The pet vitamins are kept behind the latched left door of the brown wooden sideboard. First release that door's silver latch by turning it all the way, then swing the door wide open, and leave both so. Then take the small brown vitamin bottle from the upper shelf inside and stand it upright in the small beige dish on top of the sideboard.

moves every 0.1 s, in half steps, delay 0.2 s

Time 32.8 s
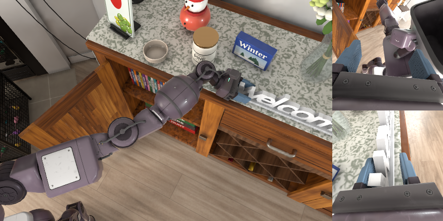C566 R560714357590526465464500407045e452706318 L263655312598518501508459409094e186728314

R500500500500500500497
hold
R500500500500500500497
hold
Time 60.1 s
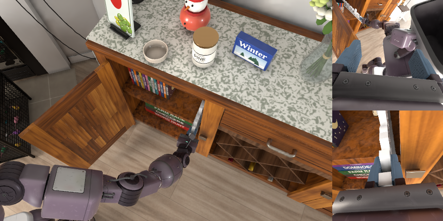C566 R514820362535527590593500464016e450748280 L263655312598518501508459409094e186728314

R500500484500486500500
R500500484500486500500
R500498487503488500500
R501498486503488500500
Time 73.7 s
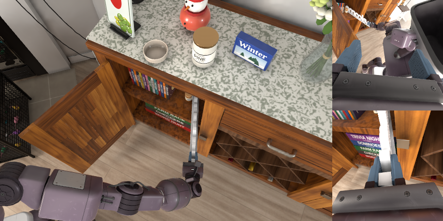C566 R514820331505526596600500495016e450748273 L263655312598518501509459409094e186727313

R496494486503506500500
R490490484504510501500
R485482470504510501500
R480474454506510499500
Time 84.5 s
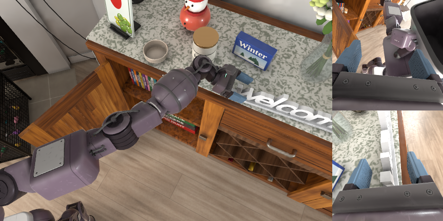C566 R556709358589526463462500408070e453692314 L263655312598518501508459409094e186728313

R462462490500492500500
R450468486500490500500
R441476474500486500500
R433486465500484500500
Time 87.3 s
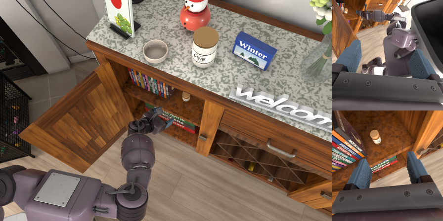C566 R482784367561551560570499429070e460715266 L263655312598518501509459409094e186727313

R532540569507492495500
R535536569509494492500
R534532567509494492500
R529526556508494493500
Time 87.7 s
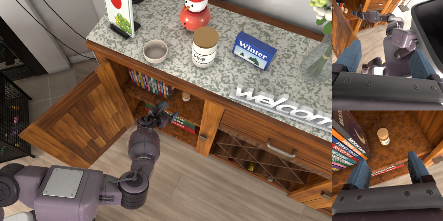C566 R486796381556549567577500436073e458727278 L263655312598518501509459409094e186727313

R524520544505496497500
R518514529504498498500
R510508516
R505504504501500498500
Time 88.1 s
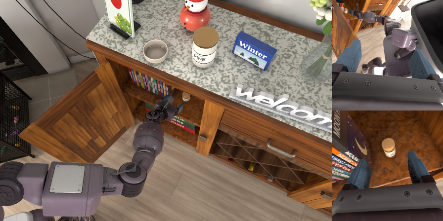C566 R493802394555542572580500439073e454738288 L263655312598518501509459409094e186727313

hold
R500500500
hold
hold
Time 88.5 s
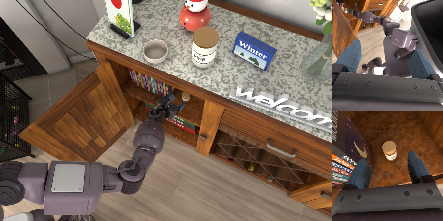C566 R494803396555541573580500440073e453741289 L263655312598518501508459409094e186727313

R503506505499500502500
R510514513
R518528522495500503500
R524542531493500505496
R531548542492500507500
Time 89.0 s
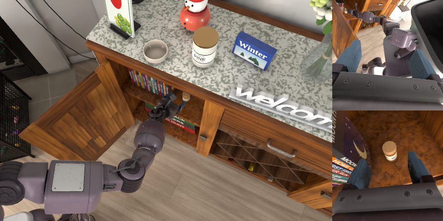C566 R495804398555542573580500440073e452742291 L263655312598518501508459409094e186727313

R535552543491500505500
R535542543493500505496
R529536538
R524526531499500502496
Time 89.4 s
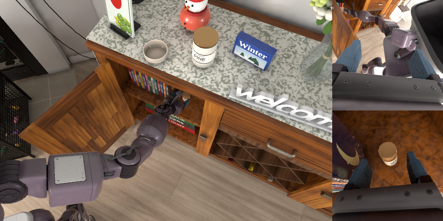C566 R502814406553548570580500440069e446747307 L263655312598518501509459409094e186727313

R517520524
R512510514e446514572
R505510507e457506558
R500508500e473502535
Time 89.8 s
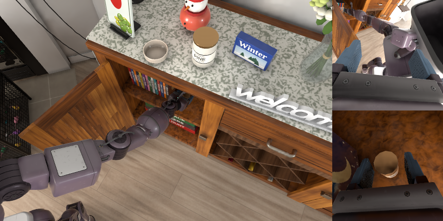C566 R507820413552550570580500440061e433753325 L263655312598518501509459409094e186727313

Re489500514
R500500500e499500502
R501502498497502500500e500502500
hold
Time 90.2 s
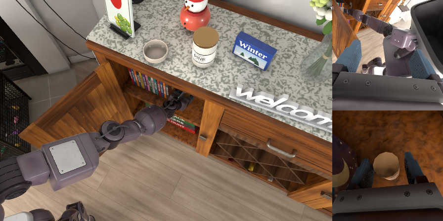C566 R508821414552550570580500440061e427754333 L263655312598518501508459409094e186727313

R499498502500500500500
hold
hold
hold
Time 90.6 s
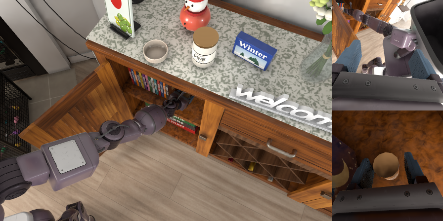C566 R508821414552550569580500440061e427754333 L263655312598518501508459409094e186727313

hold
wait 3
R498502499
hold
hold
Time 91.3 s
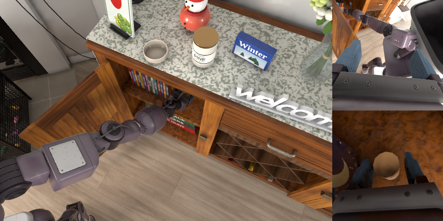C566 R508822414552550569580500440061e427754333 L263655312598518501508459409094e186727313

Re492504507
R500500500e491504505
Re492506504
Re494506501
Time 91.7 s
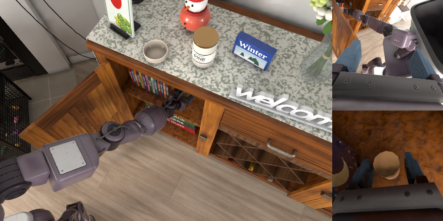C566 R507822414552550569580500440061e428754332 L263655312598518501508459409094e186727313

R499500502e496506499
Re494508501
Re494508501
Re494506501
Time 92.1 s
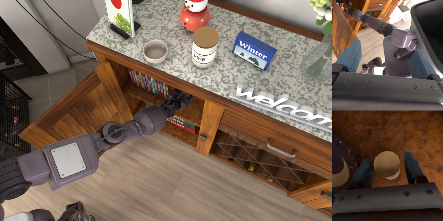C566 R507822414552550569580500440061e427754333 L263655312598518501508459409094e186727313

Re493506502
R499500502e492508504
R499500502499498502500e492508504
Re492506504
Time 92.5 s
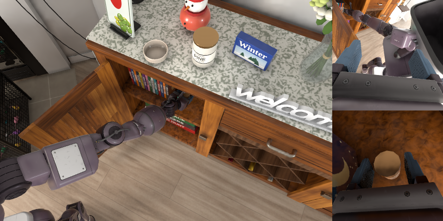C566 R507822414552550569580500440061e427755333 L263655312598518501508459409094e186727313

R501504493499500502500
Re492508501
R504516482
hold
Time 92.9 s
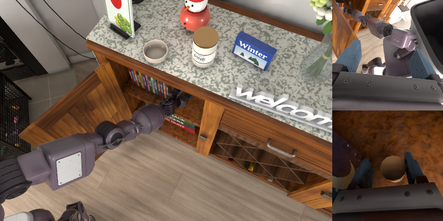C566 R507819416551548571581501441061e426755334 L263655312598518501508459409094e186727313

hold
hold
R499500502
R499496504500500500496
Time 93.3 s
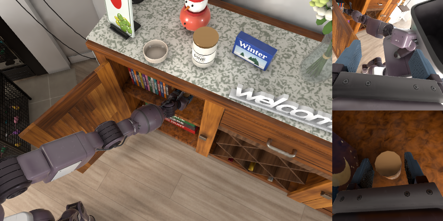C566 R508822414552550569580500440061e425755334 L263655312598518501508459409094e186728313

R501496506e509484505
R505500497500502500500e509490502
R510494490500502500496e487526490
R503488492e463564476
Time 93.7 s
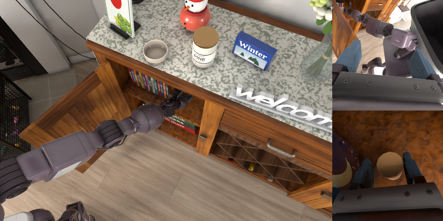C566 R508821415552550569580500440057e426754335 L263655312598518501508459409094e186728313

R489480491500498500496e449582468
R481476485e449576468
R488482486500502500496e468544480
R497492495e491514493
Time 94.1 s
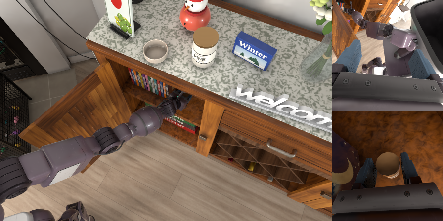C566 R507818413552550569580500440049e420764331 L263655312598518501508459409094e186728313

R500500500500500500496e500502500
R500500500
R500498500500500500496
R500500500
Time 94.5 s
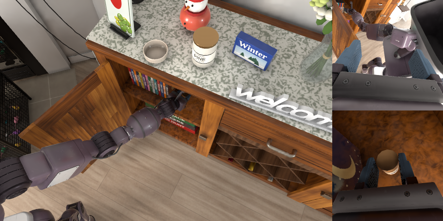C566 R506816411552550569580500440041e416770328 L263655312598518501508459409094e186728313

R500500500500500500496
hold
R500500500500500500496
hold
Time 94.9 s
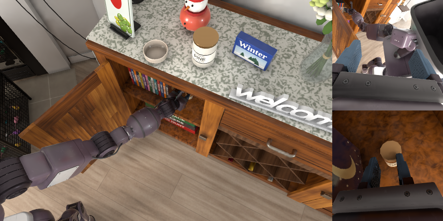C566 R506816411552550569580500440033e416770328 L263655312598518501508459409094e186727313

R500500500500500500496
hold
R500500500500500500496
hold
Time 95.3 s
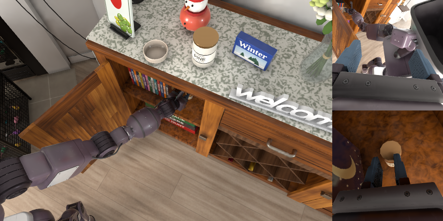C566 R506816411552550569580500440025e416770328 L263655312598518501508459409094e186727313

R500500500500500500496
hold
R500500500500500500496
hold
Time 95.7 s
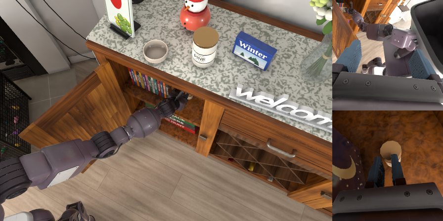C566 R506816411552550569580500440017e416770328 L263655312598518501508459409094e186727313

R500500500500500500497
hold
R500500500500500500497
hold
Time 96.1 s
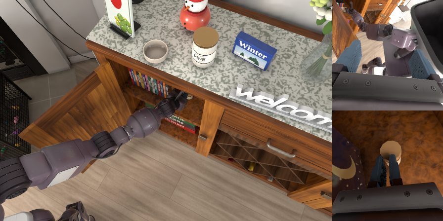C566 R506816411552550569580500440010e416770328 L263655312598518501508459409094e186727313

R500500500500500500495
R498498499500504500500
R495494493500510500530
R500490490500512500500e486516492
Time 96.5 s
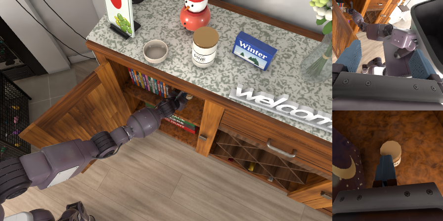C566 R506816411553550569580500439000e416770328 L263655312598518501508459409094e186727313

R512488491500510500540e513506477
R511490496500506500540e522498479
R503496500500502500540e511498489
R500500500500502500530
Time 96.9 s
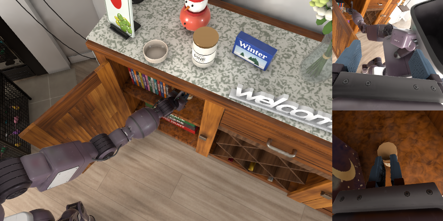C566 R507814410557550565575500434020e414773326 L263655312598518501508459409094e186728313

hold
hold
hold
R503502505
R508506509
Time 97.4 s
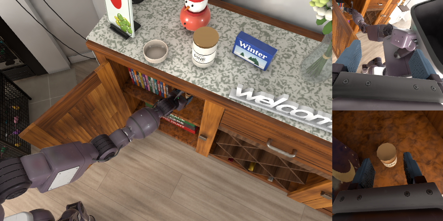C566 R507814410558550564574500433058e416772325 L263655312598518501508459409094e186727313

R510508513
R510510513
R510508513
R510508510
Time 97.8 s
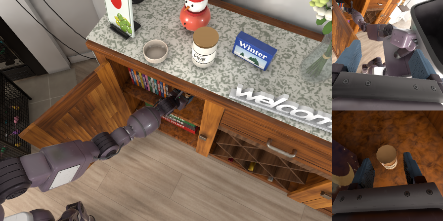C566 R508815411558550564574500433058e418769327 L263655312598518501508459409094e186727313

R508508509500498500500
R507506508
R506504505
Re517456524
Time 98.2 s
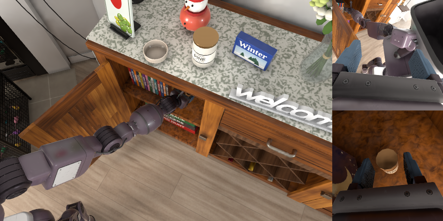C566 R510817414558550564574500433058e423761331 L263655312598518501508459409094e186727313

R502500501
hold
R500502500
hold
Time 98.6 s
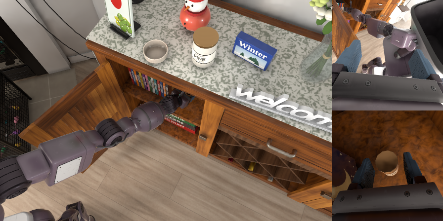C566 R511817414558550564575500433058e426753335 L263655312598518501508459409094e186727313

R502500501500502500497
R502500501500500500496e502494504
R499500502500500500500
R500498500500500500497
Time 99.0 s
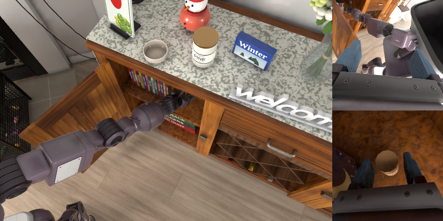C566 R511817414558550564574500433058e427752336 L263655312598518501508459409094e186728313

hold
R500502500500500500497
hold
R500500500500500500497
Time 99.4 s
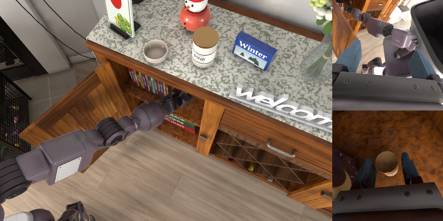C566 R511817414558550564574500433051e427751336 L263655312598518501508459409094e186727313

R500500500
R500502500500500500497
hold
R500500500500500500497
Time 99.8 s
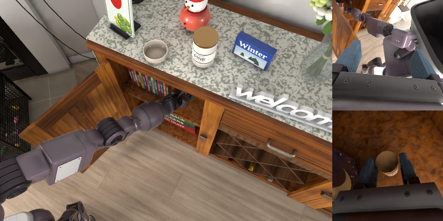C566 R511817414558550564574500433045e427752336 L263655312598518501508459409094e186727313

hold
hold
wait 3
Re493522489
R501498496
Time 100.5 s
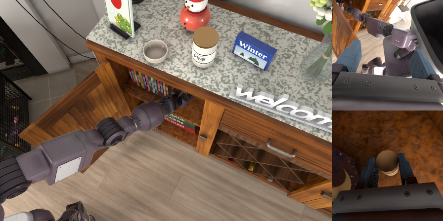C566 R511817414558550564574500433040e427752336 L263655312598518501508459409094e186727313

R499498489e487554462
R494496485e488558450
R484500482e486556450
R483500479e481552457
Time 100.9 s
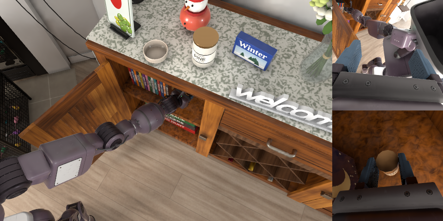C566 R511817414558550564574500433040e425759331 L263655312598518501508459409094e186727313

R486498476
R486500476
R485502478
R486502479
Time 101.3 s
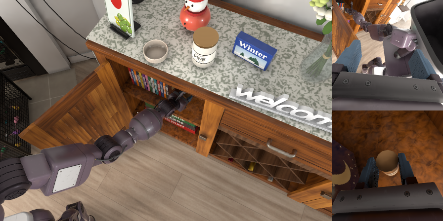C566 R508817409558550564574500433040e421770322 L263655312598518501508459409094e186727313

R489502481
R491502485
R493502489
R495502493
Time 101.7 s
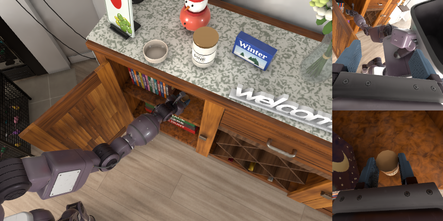C566 R505817405558550564574500433040e417776316 L263655312598518501508459409094e186727313

hold
hold
hold
hold
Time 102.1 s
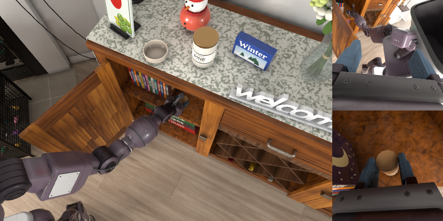C566 R504817403558550564574500433040e416778314 L263655312598518501508459409094e186727313

R501500498500500500516
hold
hold
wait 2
R499500502
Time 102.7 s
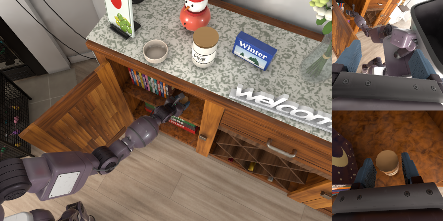C566 R504817403558550564574500433056e416778314 L263655312598518501508459409094e186728313

hold
R502502501
R505504504500498500500
R505508509500496500500
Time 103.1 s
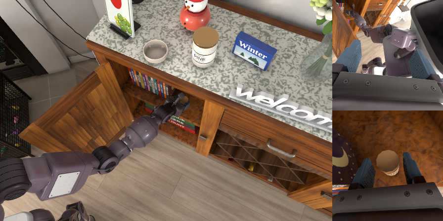C566 R504818403558550564574500433056e416778314 L263655312598518501508459409094e186727313

R509512512500496500500
R510512513500496500500
R510512510500496500500
R508508506500496500500
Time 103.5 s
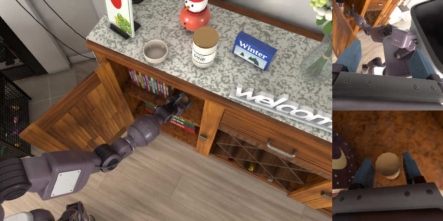C566 R505820405556550566576500435056e419775315 L263655312598518501508459409094e186727313

R506504505
hold
hold
hold
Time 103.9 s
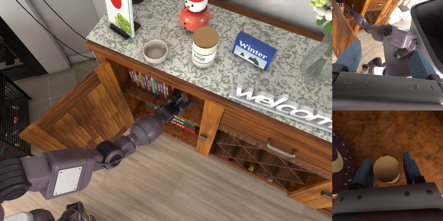C566 R507821407555550567577500437056e423770318 L263655312598518501508459409094e186727313

R500502500500500500496
hold
R500500500
hold
R500500500500500500496
